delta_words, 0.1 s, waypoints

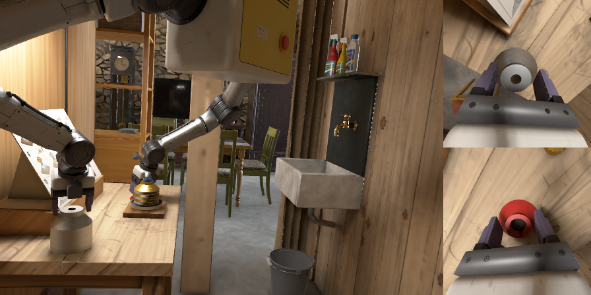R -299 365 1219, -30 93 22, 58 0 82, 61. L -373 296 793, -17 94 28, 86 0 51, 68. Base. Camera 404, 1 14 99, 100 -7 0

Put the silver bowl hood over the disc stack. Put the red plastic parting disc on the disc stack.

R down 1 tipaway 0 close 40 L down 1 close 35 B500500500
